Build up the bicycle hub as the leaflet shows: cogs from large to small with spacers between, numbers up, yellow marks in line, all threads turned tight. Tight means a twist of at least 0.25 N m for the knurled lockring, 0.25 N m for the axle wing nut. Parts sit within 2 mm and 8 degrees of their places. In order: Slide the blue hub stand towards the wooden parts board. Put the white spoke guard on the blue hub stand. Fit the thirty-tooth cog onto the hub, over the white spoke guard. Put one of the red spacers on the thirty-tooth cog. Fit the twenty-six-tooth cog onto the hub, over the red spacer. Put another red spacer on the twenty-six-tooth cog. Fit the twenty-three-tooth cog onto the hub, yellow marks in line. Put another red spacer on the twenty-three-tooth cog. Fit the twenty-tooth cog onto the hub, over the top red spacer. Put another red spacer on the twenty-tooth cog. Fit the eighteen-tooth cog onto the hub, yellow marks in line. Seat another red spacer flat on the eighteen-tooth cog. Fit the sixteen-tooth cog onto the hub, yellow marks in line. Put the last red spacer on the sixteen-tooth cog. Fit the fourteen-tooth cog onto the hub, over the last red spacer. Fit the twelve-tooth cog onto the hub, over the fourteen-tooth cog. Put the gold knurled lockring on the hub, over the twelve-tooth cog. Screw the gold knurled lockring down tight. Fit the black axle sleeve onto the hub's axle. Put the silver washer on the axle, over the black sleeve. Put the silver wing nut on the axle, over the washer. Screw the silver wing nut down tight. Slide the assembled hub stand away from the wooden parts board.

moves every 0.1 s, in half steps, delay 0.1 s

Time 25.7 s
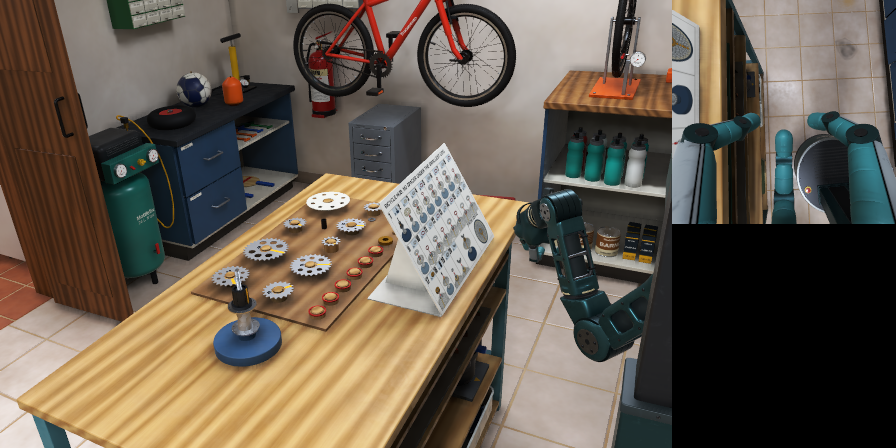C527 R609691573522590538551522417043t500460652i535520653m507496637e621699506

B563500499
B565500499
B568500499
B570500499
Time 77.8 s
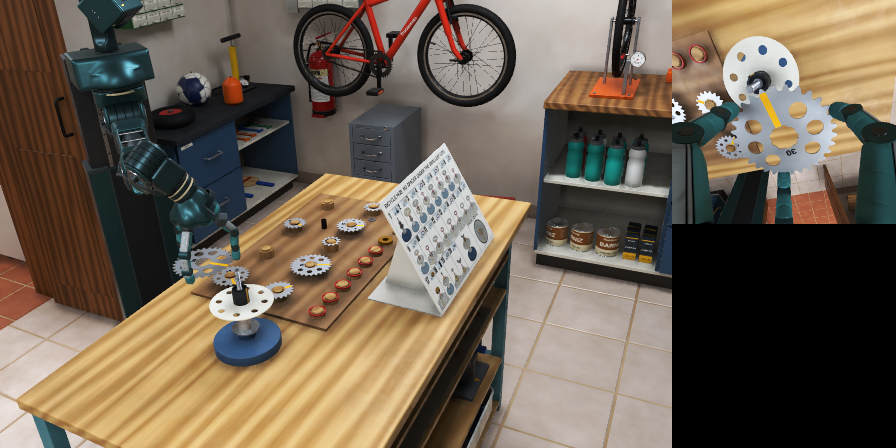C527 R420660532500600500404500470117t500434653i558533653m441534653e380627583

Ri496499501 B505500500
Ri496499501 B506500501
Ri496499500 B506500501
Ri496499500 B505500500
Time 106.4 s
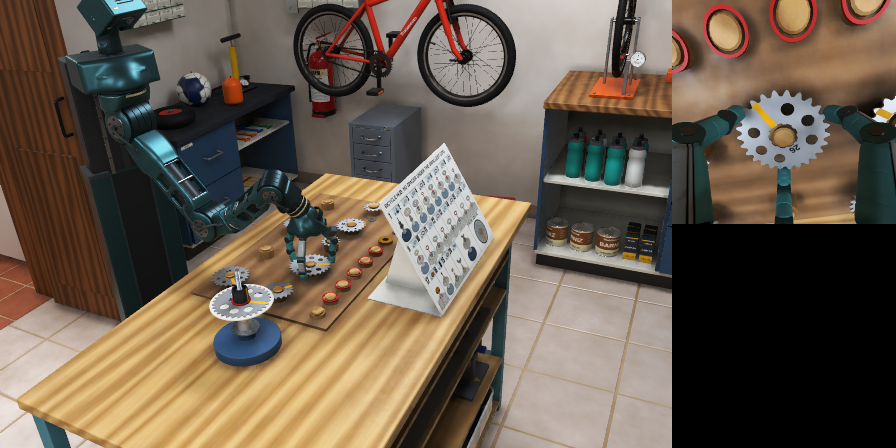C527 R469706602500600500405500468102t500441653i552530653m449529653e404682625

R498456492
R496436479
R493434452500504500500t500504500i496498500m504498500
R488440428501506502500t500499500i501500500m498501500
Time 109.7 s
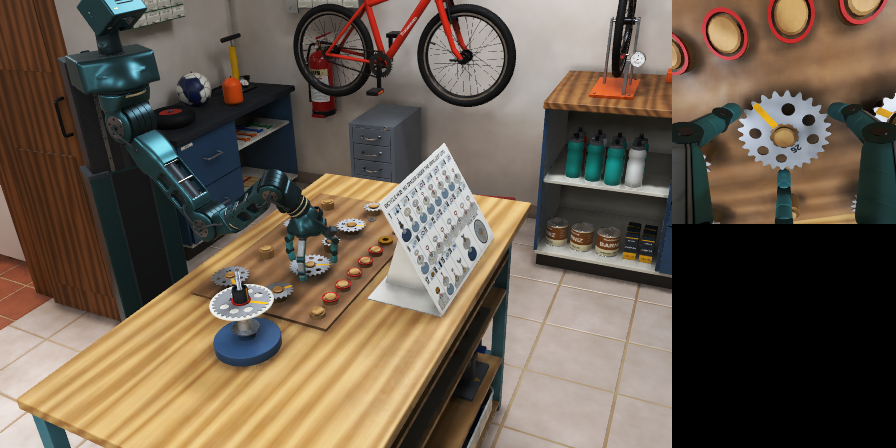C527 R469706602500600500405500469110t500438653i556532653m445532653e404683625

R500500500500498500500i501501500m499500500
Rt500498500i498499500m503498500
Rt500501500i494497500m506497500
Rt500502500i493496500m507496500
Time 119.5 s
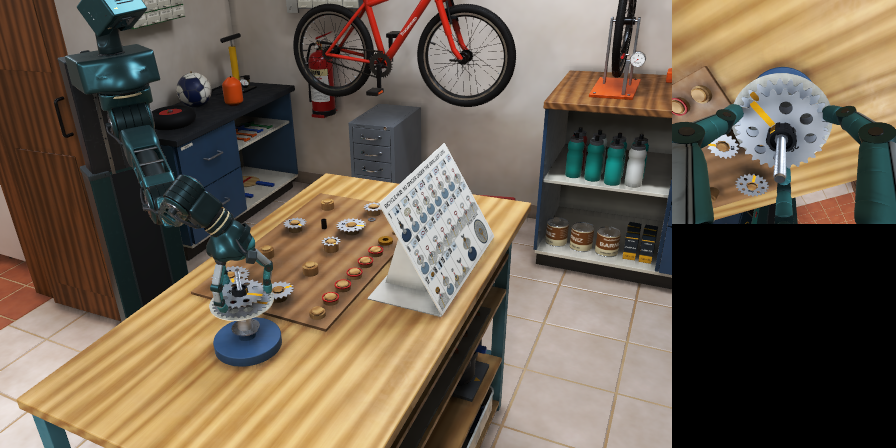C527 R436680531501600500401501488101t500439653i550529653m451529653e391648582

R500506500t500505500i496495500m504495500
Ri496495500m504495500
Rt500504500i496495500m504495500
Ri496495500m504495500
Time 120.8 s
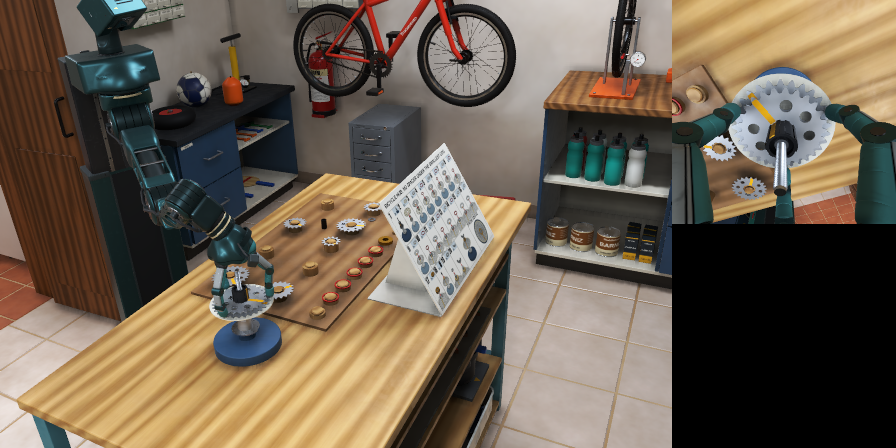C527 R436681531500600499401500487110t500435653i554531653m446531653e391649583

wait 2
R498478501t500505500i498499500m502499500
R500452500503500501500t500511500i493496500m507496500
R500428500t500513500i490494500m510494500
R501418502i490494500m510494500
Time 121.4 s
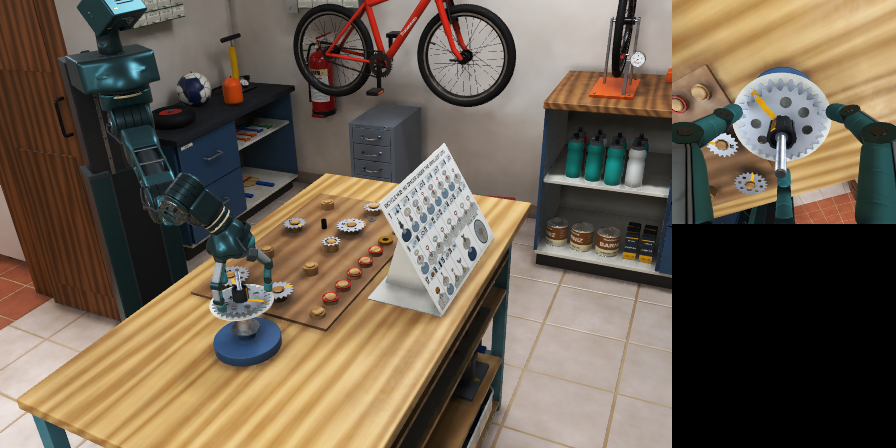C527 R436676531500600500401500487105t500440653i553531653m447531653e391646582

R512420505500502500500i490494500m510494500
R524432512500506500500t500503500i490494500m510494500
R536460518500508500500t500504500i490494500m510494500
R545490522500508500500t500508500i489494500m510494500
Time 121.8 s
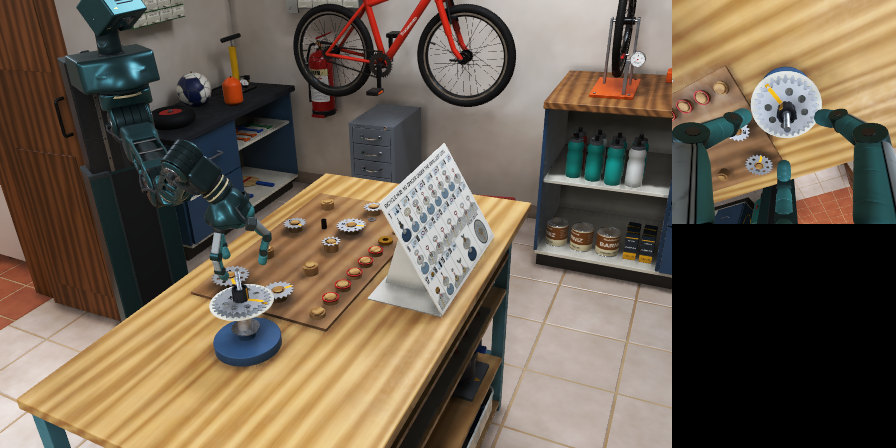C527 R438660532500600500401500489080t500449653i541524653m459524653e394635580

R562514534500512500500t500512500i490494500m510494500
R578526543500516500500t500512500i495497500m505497500
R583540552500518500500m501499500
R580552556498518501500t500506498i490494497m510494497
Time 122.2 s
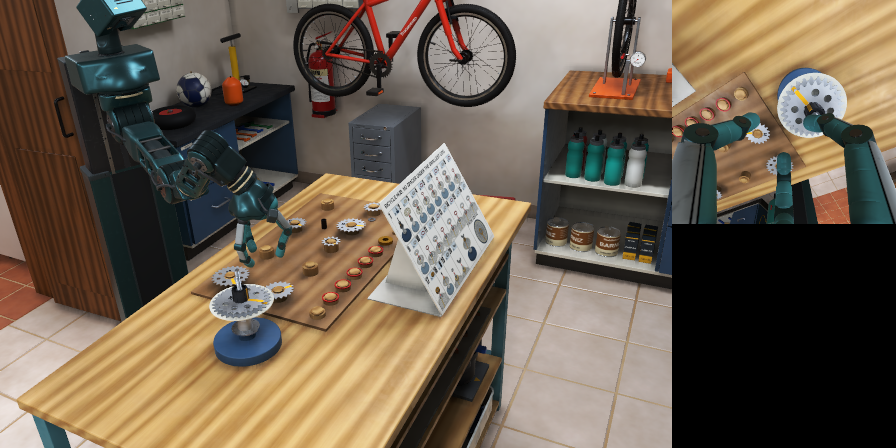C527 R451661539500600501400500498055t500461653i530517653m470517653e402637585

R573564555498518501500t500502500i498499500m502499500
R567570553499518498500t500504499i496498499m504498499
R562574556499516498500t500510498i491495497m509495497
R559574560500516500500t500501501i503502501m498501501
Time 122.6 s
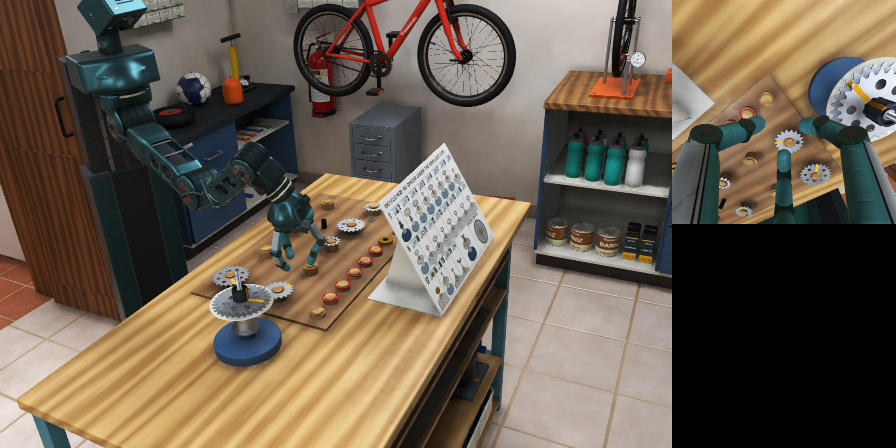C527 R468674550500600500401500511045t500466652i525515652m474515652e410646595

R559572562500516500500
R553572560500516500500i507504502m493504502
R536568544499512498500
R520560526499506498500
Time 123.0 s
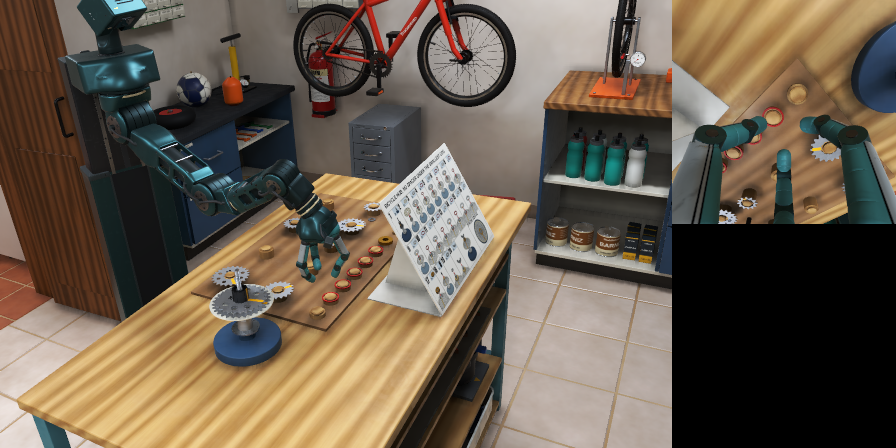C527 R480690564499600500403499523046t500468653i527516653m473515652e415655606

R507534510
hold
hold
R498500501
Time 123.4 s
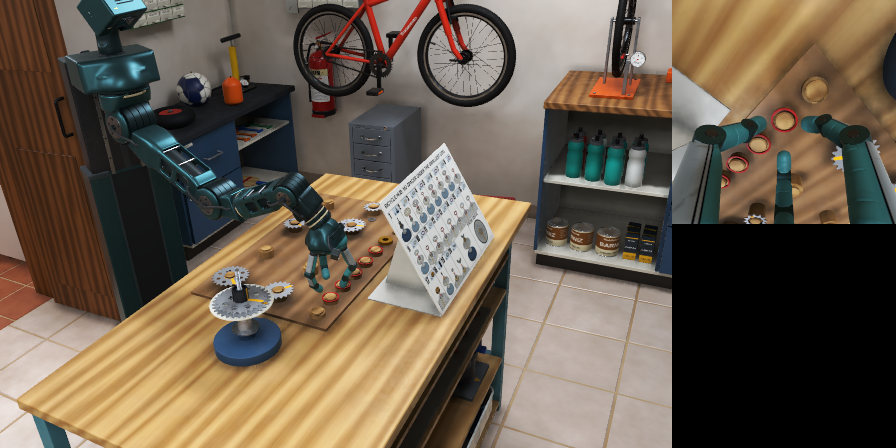C527 R483698567500600500403500526048t500468653i528516653m472516652e415659609

hold
hold
hold
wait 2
R500514500500502500500
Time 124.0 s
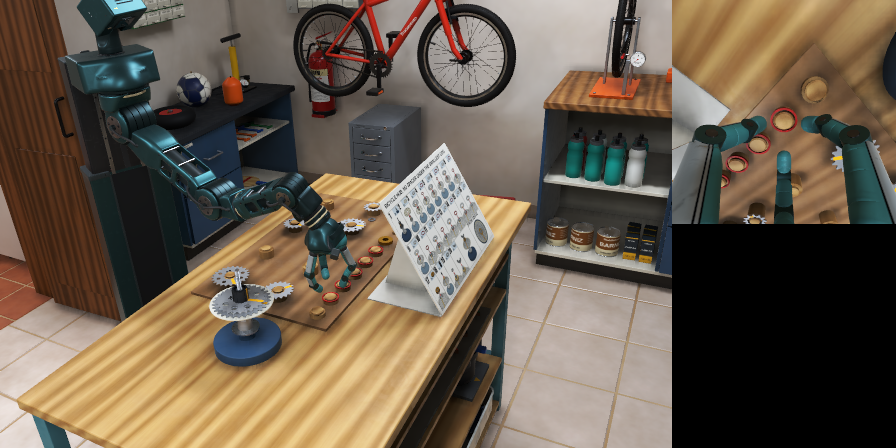C527 R483698567500600500403500526048t500468653i528516653m472516652e415660609

R501528497500504500500
R501536497
R499534498500502500500
R500530500
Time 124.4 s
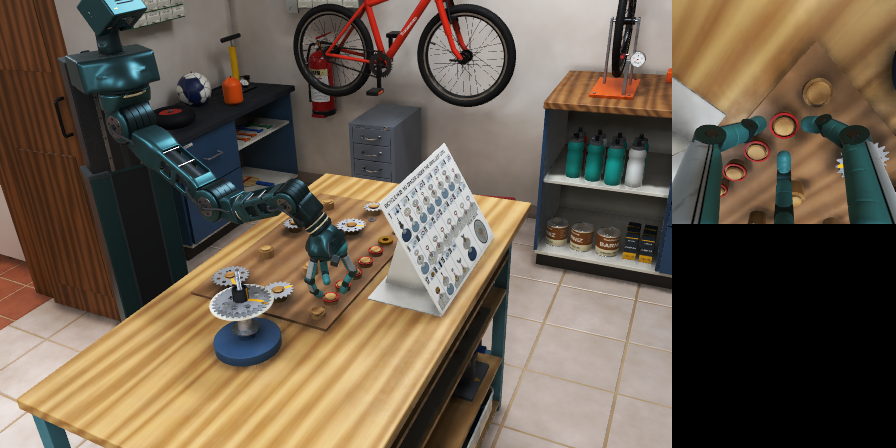C527 R483703567500600500404500528048t500468653i528516653m472516652e414661610

R500524500
hold
R500504500
hold
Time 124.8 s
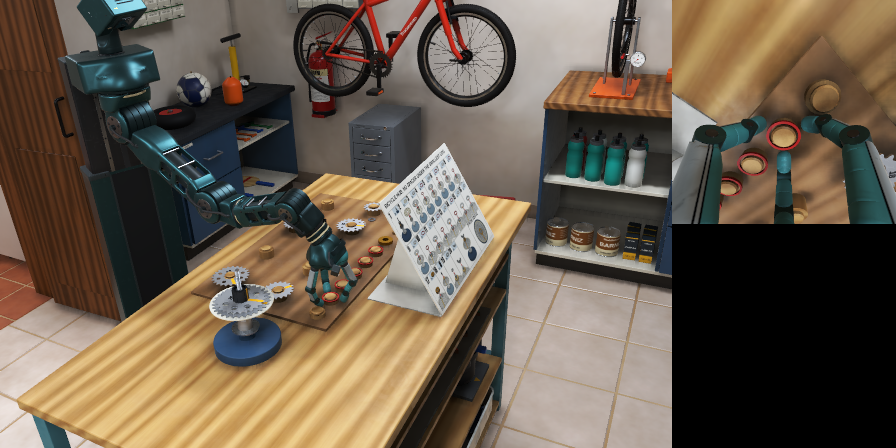C527 R483708567500600500404500528048t500468653i528516653m472516652e414662610

hold
Rt500504500i497498500m502499500
R500500500500498500500t500506500i495497500m507496500
Rt500506500m509495500
R500498500500498500500t500506500i495497500m504497500
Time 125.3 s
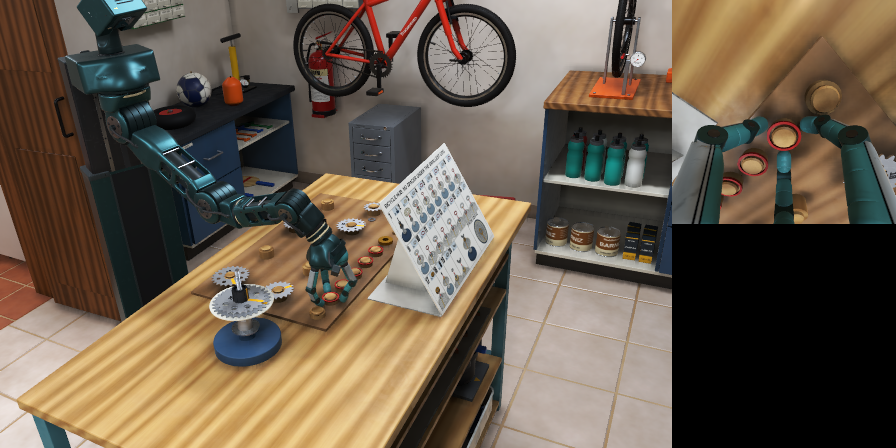C527 R483708567500600500404500528043t500471653i526515653m474515653e414662610

Rt500502499i498499499
Rt500505498i494496498m505497498
Rm506497497
Rt500504499i495497498m505497498
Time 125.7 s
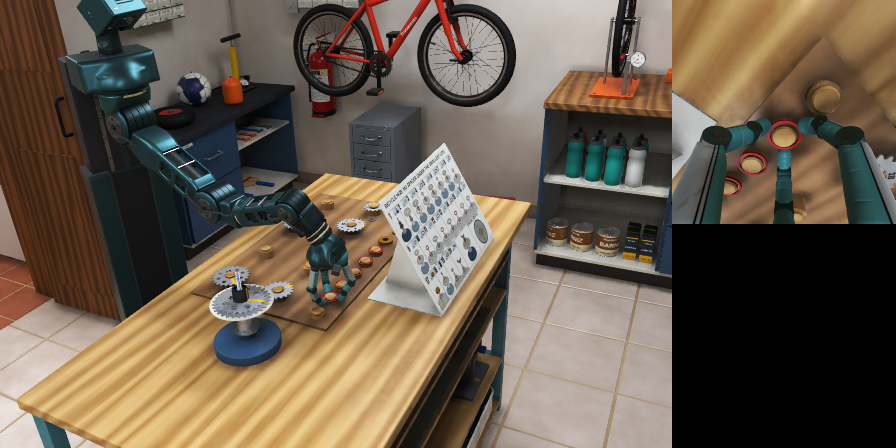C527 R483708567500600500404500527038t500473653i524514653m477514653e414662610

Rm504498498
hold
hold
hold
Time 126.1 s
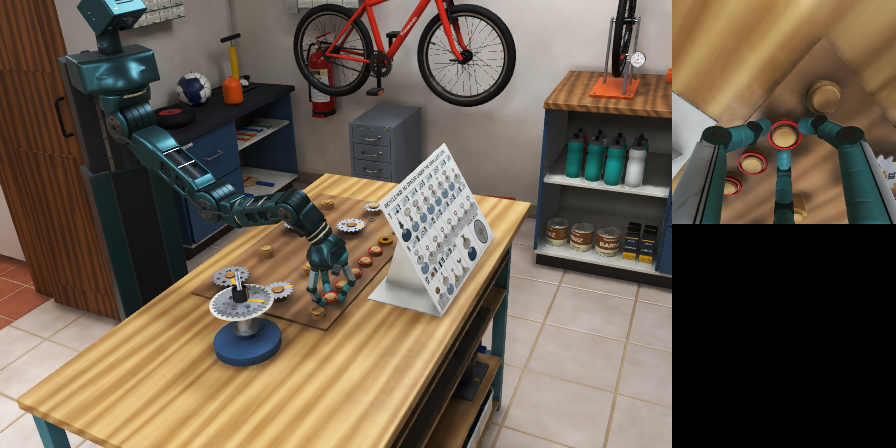C527 R483708567500600500404500527037t500474653i524514653m477513652e414662610

hold
R501498502
R499488503
R498474501
R492452493
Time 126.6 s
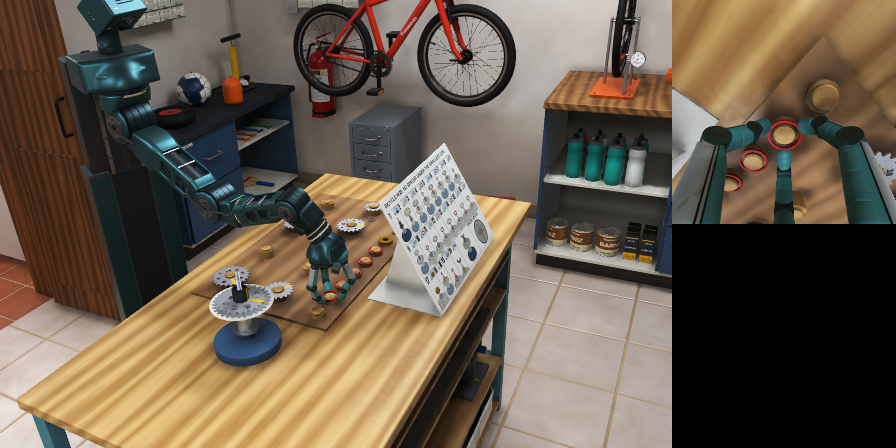C527 R483707567500600500404500527037t500474653i524514653m477513652e414662610

R483432480500504500500
R467424461500508500500
R450424445500512500500
R441426440501514502500
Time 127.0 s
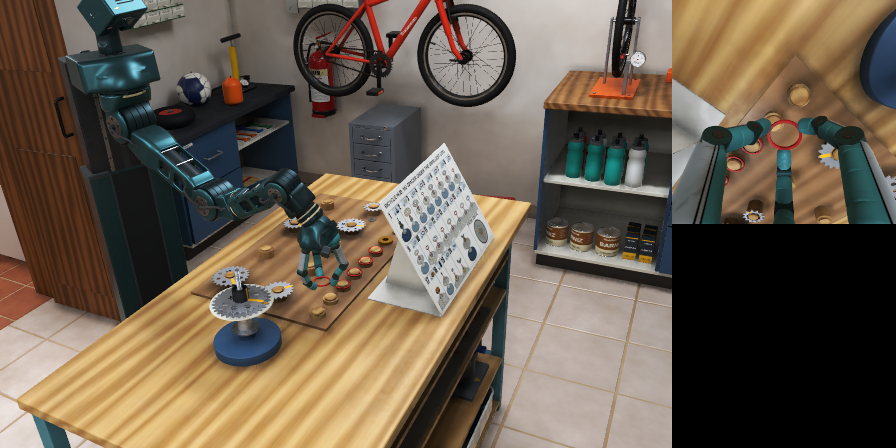C527 R477692561500600500405500530037t500474653i524514653m477513652e413659607

R436426440501514502500
R435428443500514500500
R436428445500514500500
R435428448501514502500
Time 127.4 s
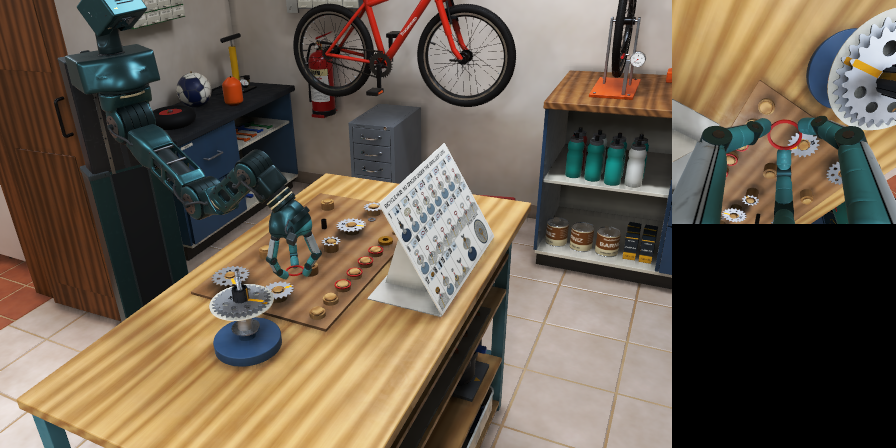C527 R464676548501600500409501541037t500474653i524514653m477513652e409653598

R432430449501514502500
R425440449500514500500
R420452449500516500500m504499499
R423472454501514502500
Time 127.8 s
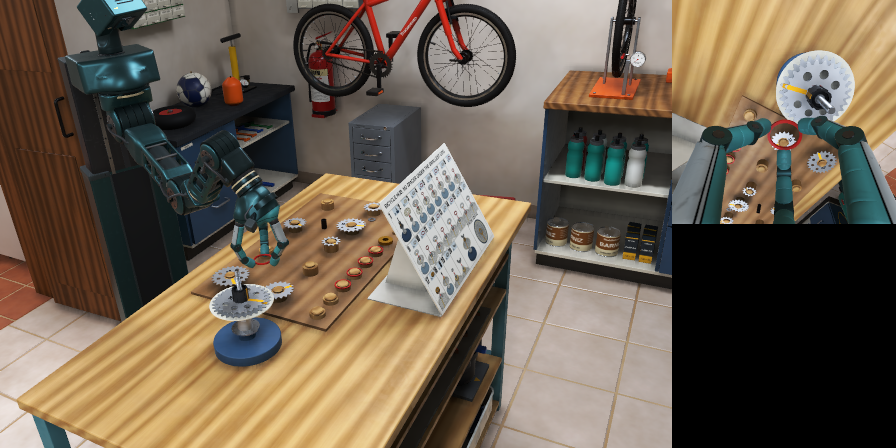C527 R448662537501600500413500550037t500474653i524514653m477513652e403646589

R437490465501512502500m504499499
R466500481m504499499
R490500494m504499499
R500500500498500501500m505499499
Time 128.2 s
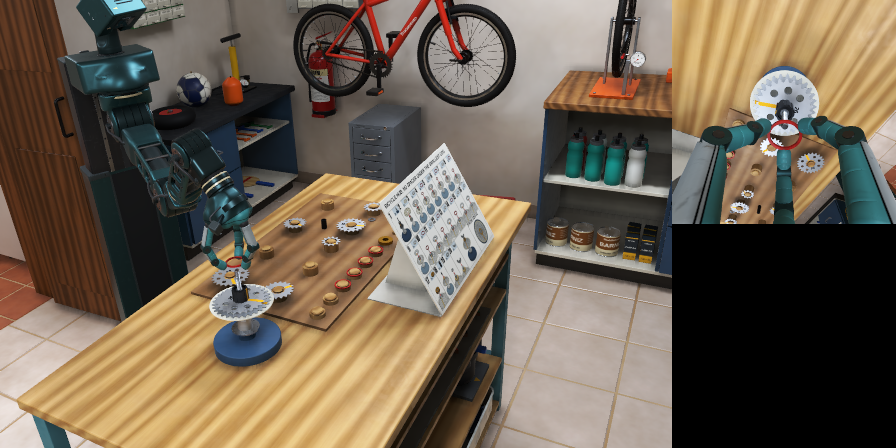C527 R437660531500600501417500556037t500474653i524514653m477513652e396644584

Rm505499499
Rm505499499
R500504500m505499498
R500524500m505499498
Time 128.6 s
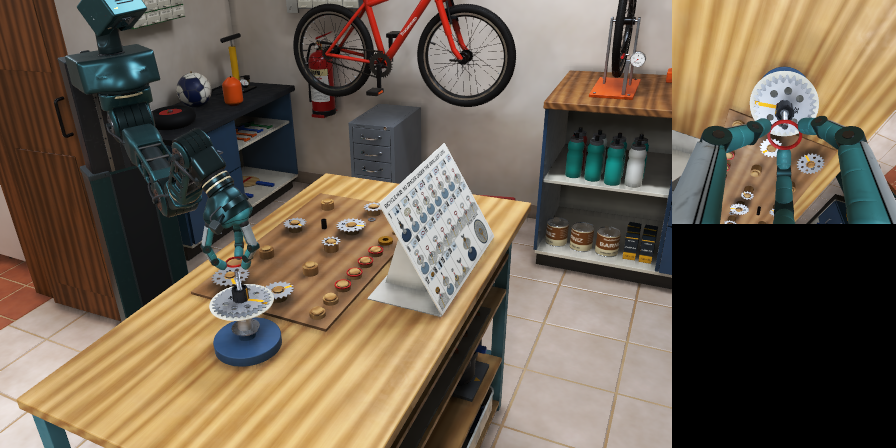C527 R437660531500600500417500556037t500474653i524514653m477513653e396645584

R500544500m505499498
R502550499m504499499
R500548500m504499499
R500542500m504499499
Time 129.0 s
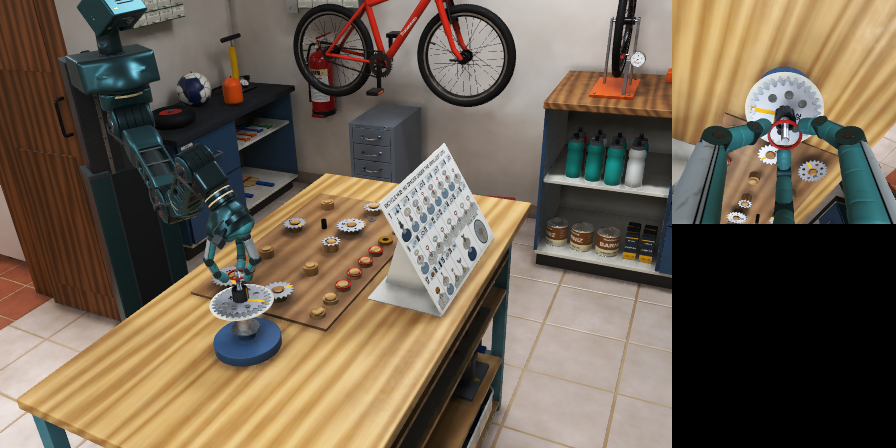C527 R437669531500600500417500556037t500474653i524514653m477513652e396650586

R500534500498500501500m504499499
R500520500t500503499m505499499
R500510500m505499499
Rm505499499
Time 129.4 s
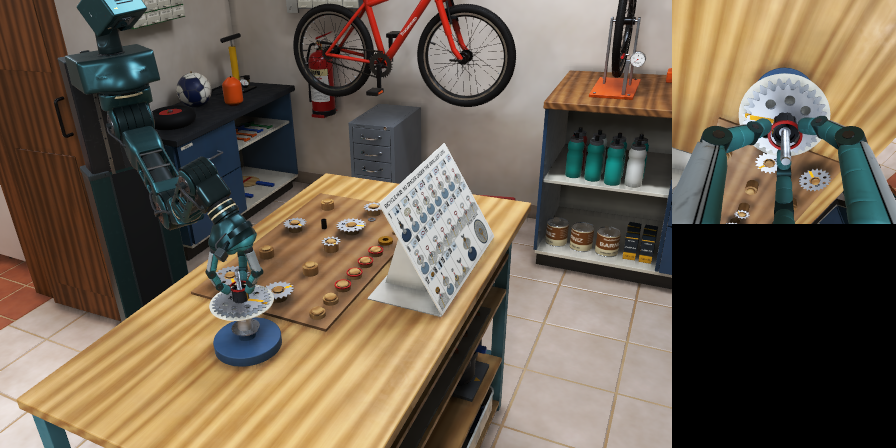C527 R437675531499600499417500556037t500474653i524514653m477513653e395654588

Ri495498498m505500499
Ri495498498m505500499
Ri494498498m505500498
Rm505499498
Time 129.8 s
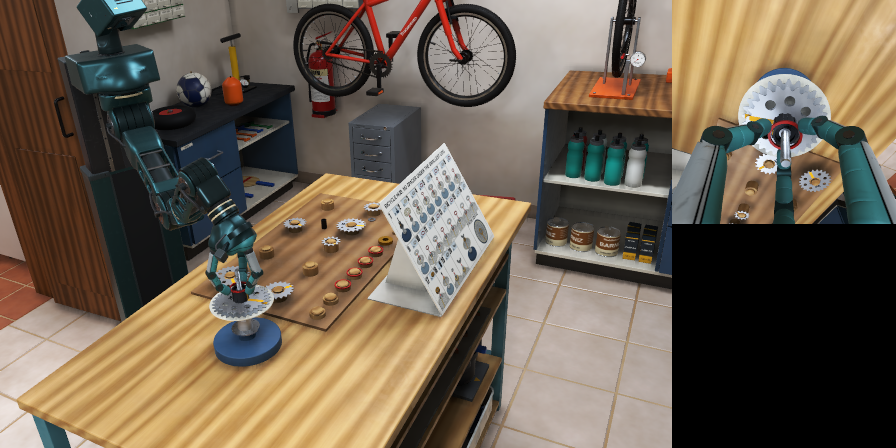C527 R437675531499600499417500556037t500474653i524514652m477513653e395655588

Ri494498498m505500498
Ri495498498m504500499
Ri495498498m504500499
Ri495498498m504500499
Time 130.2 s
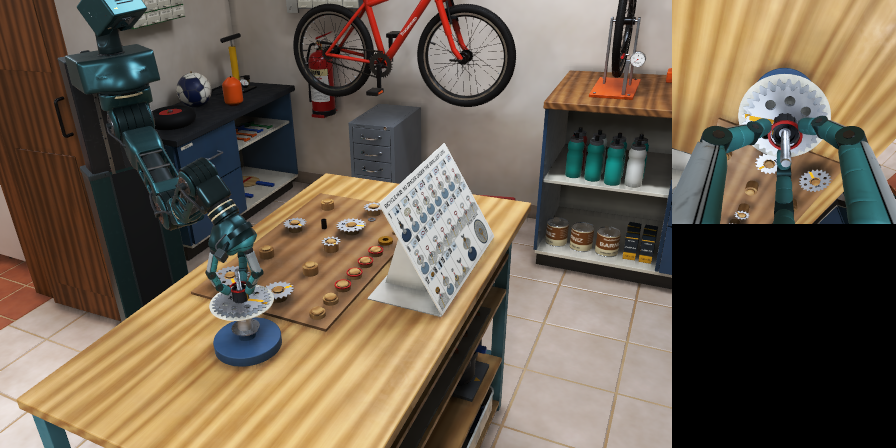C527 R437675531499600499417500556037t500474653i524514652m477513652e395655588

Ri494498498m505500499
Rm505500499
Ri494498499m505499499
R500500500501500497500i494498499m505499499
R498502501i494498499m505499499
R498504501499500498500i494498498m504500499
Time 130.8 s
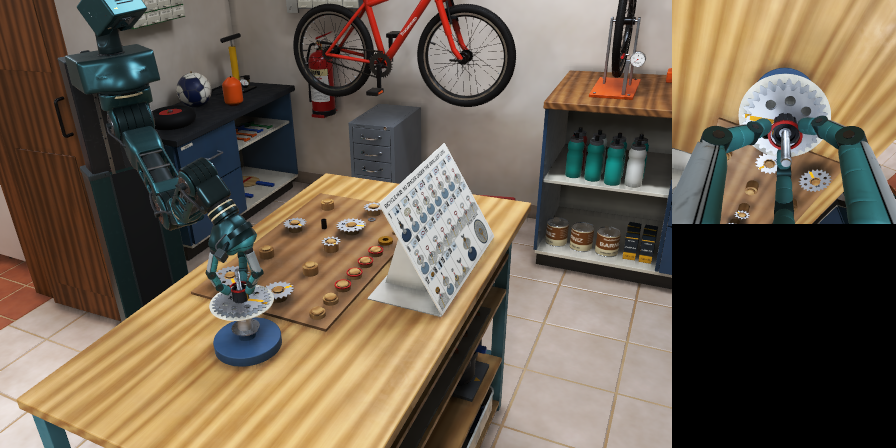C527 R437675531500600499417500556037t500474653i524514653m477513653e394655588

R500504500i494498498m504500499
Ri494498498m505499499
R500502500t500502499i494498498m505499498
R500502500i494498498m505499498
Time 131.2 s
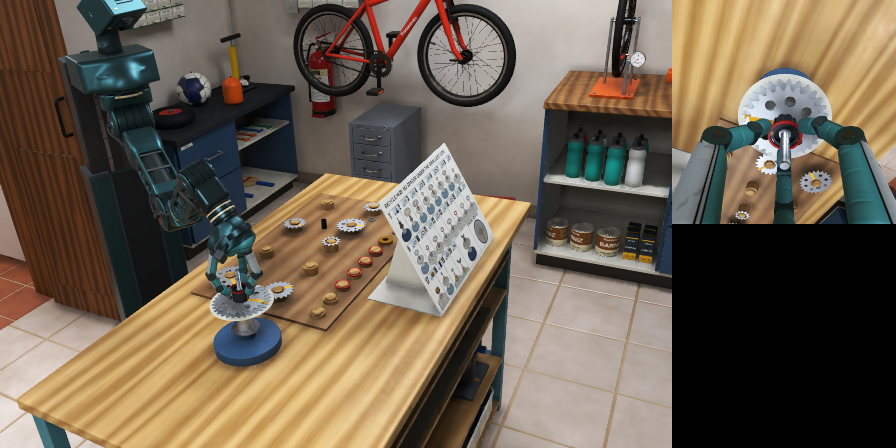C527 R437676531501600499417501556037t500474653i524514653m477513653e394656588

Ri494498498m505499498
Ri494498498m504500499
Ri494498498m504500499
Ri494498498m504500499
R500504500i494498498m504499499
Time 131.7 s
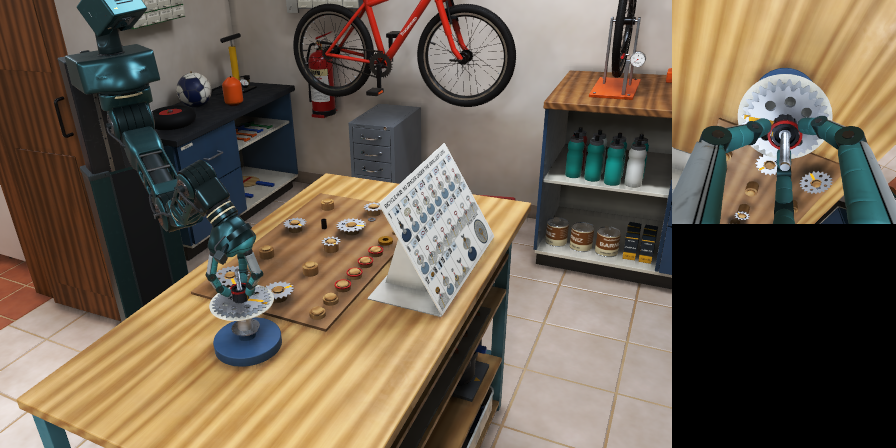C527 R437676531501600499417501556037t500474653i524514653m477513652e394656588

R500510500i494498498m504499499
R500514500503500501500i494498498m504499499
R500514500i494498498m504499499
R500512500i494498498m504499499
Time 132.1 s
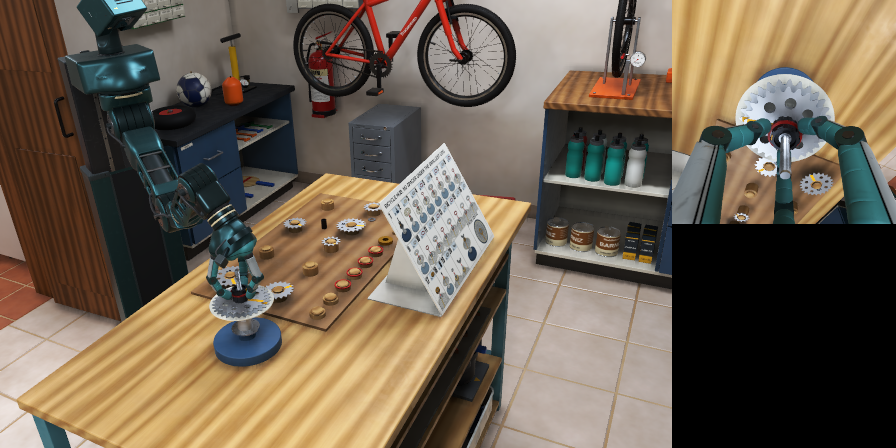C527 R437678531501600500417500556037t500474653i524514653m477513653e394657588

R500510500i494498498m504499499
R500506500i494498498m505499499
R500502500501500502500i494498498m505499498
Ri494498498m505499498
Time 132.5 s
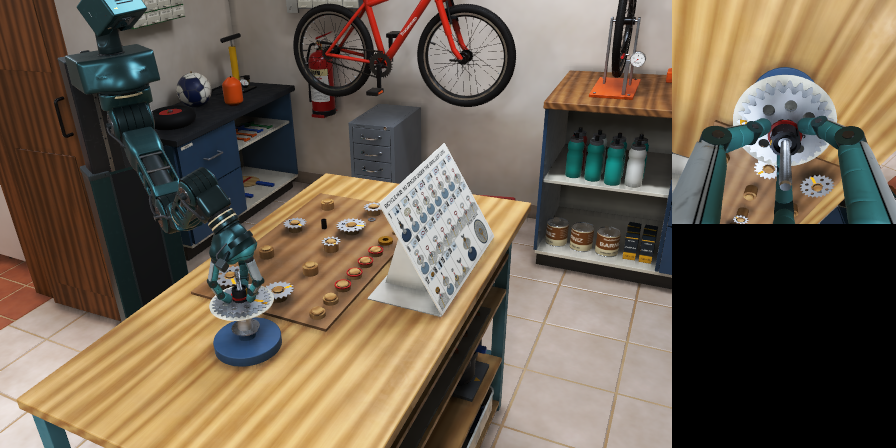C527 R437680531500600500417500556037t500474653i524514653m477513653e394657589

Ri495498498m505499498
Rt500502499i496499498m503500499
Rt500501500i499500500m501500500
Rt500499500i501500500m499500500
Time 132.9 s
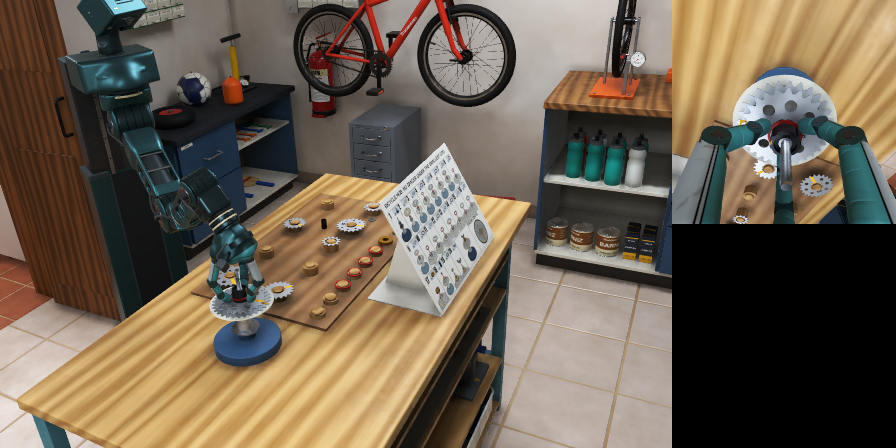C527 R437680531500600501417499556037t500474653i524514652m477513652e394657588

R500500500500498500500t500498500m499501500
Rt500498500i501501500m498501500
Rt500497500i502501500m498501500
Rt500496500i504502500m496502500
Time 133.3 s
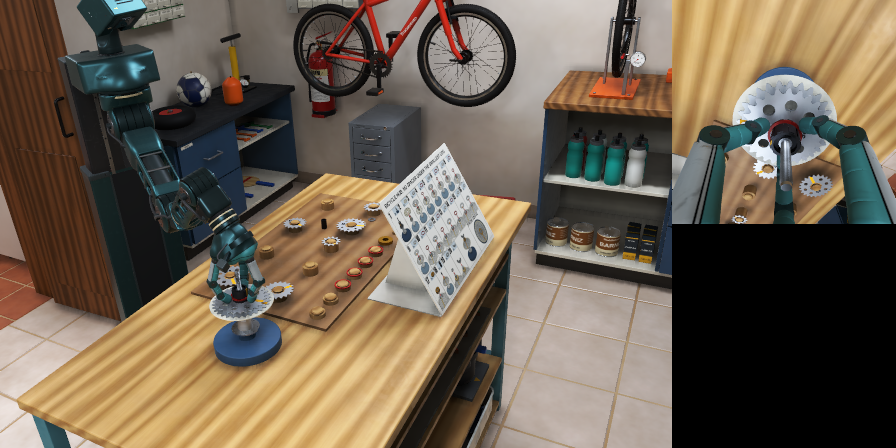C527 R437680531500600501417499556041t500472653i525515653m476514652e394657588

Ri502501500
hold
hold
hold
R500478500t500495500i504502500m496502500
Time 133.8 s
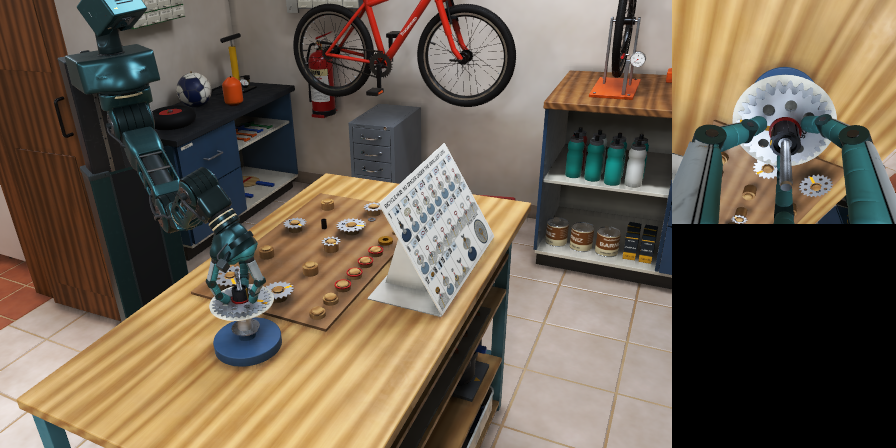C527 R437680531500600501417499556047t500468653i528516653m472516653e394657588

R500454500t500489500i509505500m491505500
R500430500t500485500i514508500m487508500
R500420500t500483500i516509500m484509500
R500424500t500483500i516509500m484509500
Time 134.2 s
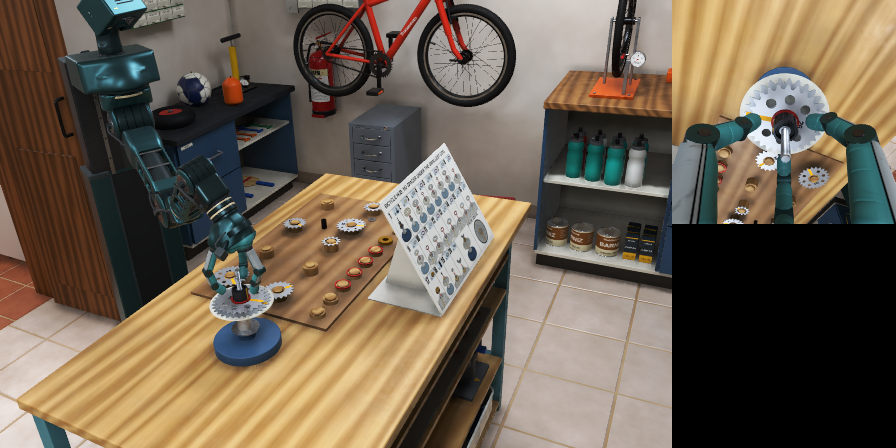C527 R437671531500600500417500555065t500458653i535520653m465520653e395652586

R499440503t500486500i513507500m487507500
R499466503
R500490500
hold
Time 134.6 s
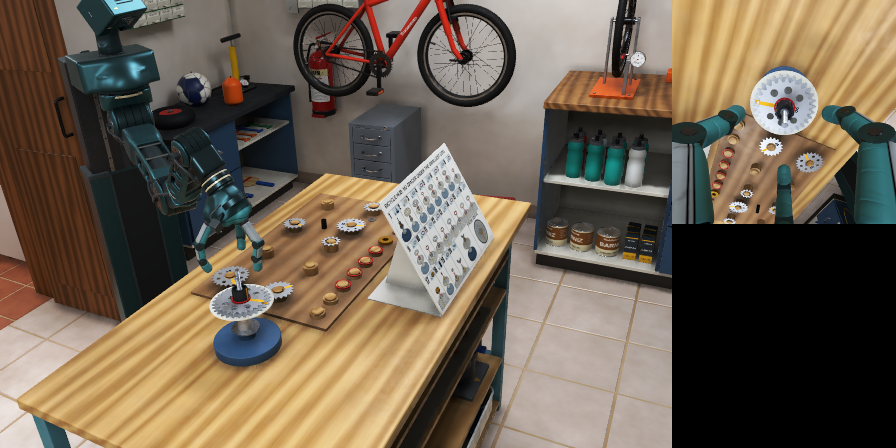C527 R437659531500600500417500556102t500440653i551530653m449530653e396643584

hold
B500500499
B496500492
B490500477
B483501461
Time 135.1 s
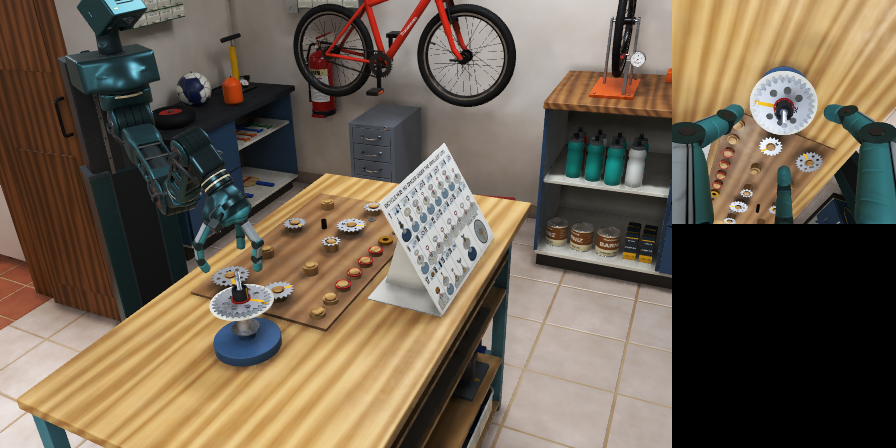C527 R436659530500600501417499556105t500439653i552530653m448530653e396643584

R492496502 B477501447
R491496501499500498500 B473502438
B470502431
B469502430
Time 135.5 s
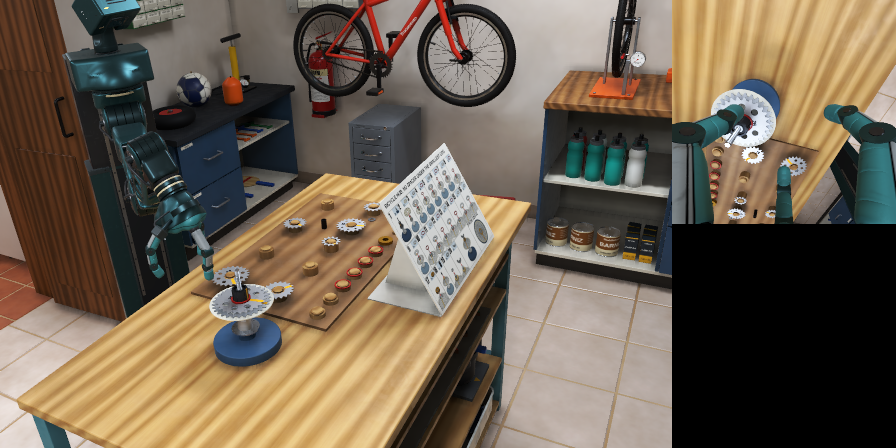C527 R414659527500600501425499566105t500439653i552530653m448530653e377643585

B470502433
B473502438
B477501448
B483501462
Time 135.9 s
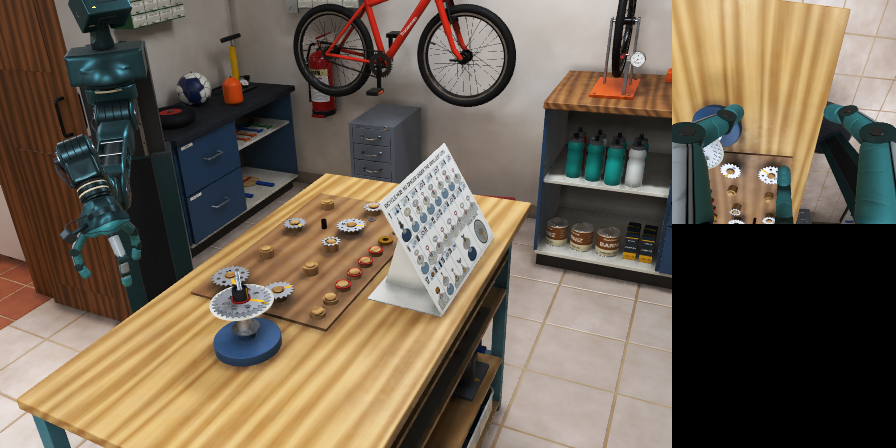C527 R372659527500600500442500581105t500439653i553530653m448530653e353643591

R505502497 B489501476
B495500493
R507502498 B495500511
B489500528
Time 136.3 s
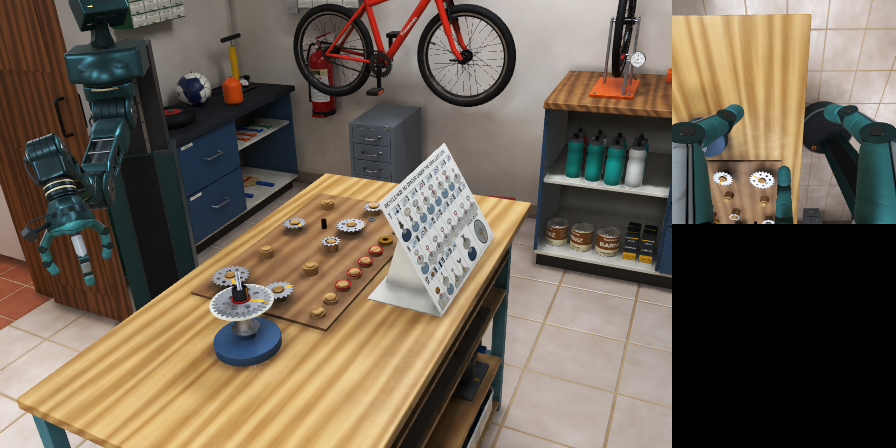C527 R358658530501600500448500586105t500439653i553530653m448530653e344643595

B481500544
R504494508 B474499557
B470498566
R501498504499498501500 B468498571
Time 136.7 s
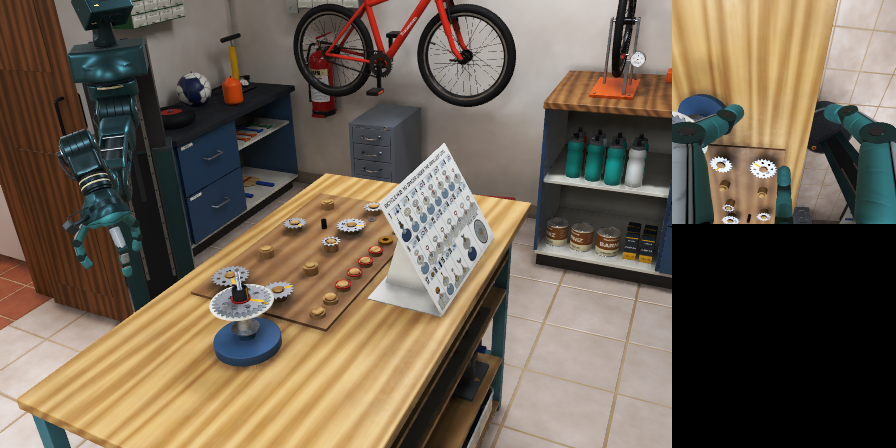C527 R377659540500600501439500579105t500439653i553530653m448530653e354643604

B468498569
B470498564
B474499556
B481499542
